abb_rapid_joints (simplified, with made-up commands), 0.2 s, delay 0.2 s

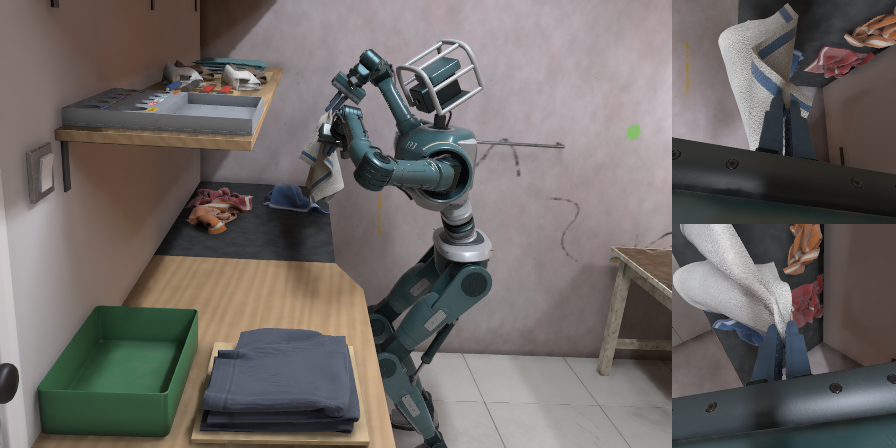R joints 148 33 -94 111 -71 97 -18, 376 -118 1219, 58 -11 -81, 82 9 57, 6. L joints 100 46 -71 125 99 -59 -1, 382 13 1104, 26 -70 -66, 96 16 21, 4. Torso joints 327. Base. Camera 444 2022 1516, -5 -95 -31, -100 3 6
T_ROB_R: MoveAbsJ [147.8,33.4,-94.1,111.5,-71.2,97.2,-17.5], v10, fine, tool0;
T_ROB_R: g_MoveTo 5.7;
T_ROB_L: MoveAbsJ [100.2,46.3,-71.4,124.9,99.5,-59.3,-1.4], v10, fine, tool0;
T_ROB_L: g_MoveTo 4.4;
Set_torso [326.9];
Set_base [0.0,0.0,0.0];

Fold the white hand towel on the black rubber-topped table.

T_ROB_R: MoveAbsJ [146.2,37.3,-93.7,113.4,-68.8,96.5,-17.2], v80, fine, tool0;
T_ROB_R: g_MoveTo 4.0;
T_ROB_L: MoveAbsJ [110.2,40.2,-72.1,120.9,102.4,-74.6,-0.3], v200, fine, tool0;
T_ROB_L: g_MoveTo 0.0;
Set_base [0.1,0.0,0.0];
